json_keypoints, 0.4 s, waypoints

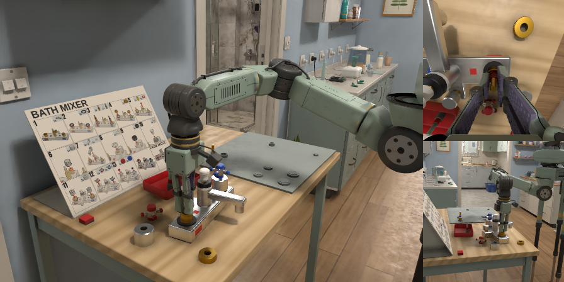R 689 221 81, 0 0 -100, 8 100 0, 13. Base. Camera 366 866 495, 35 -87 -34, -93 -38 0
{"arm": {"points": [688.4, 221.0, 200.7, 687.2, 204.5, 80.7, 690.0, 236.9, 80.6]}, "base": [0.0, 0.0, 0.000]}

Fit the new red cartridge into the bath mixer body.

{"arm": {"points": [688.3, 221.0, 199.7, 686.7, 198.4, 79.8, 690.5, 243.0, 79.6]}}
